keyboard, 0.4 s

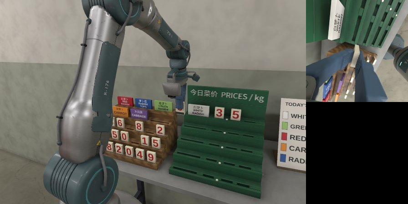R 102 332 827, 3 100 9, -43 10 -90, 11. Base. Camera 593, -2 35 94, 100 6 0

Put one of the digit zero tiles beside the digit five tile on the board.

> d104 r18 s24 i1 x11
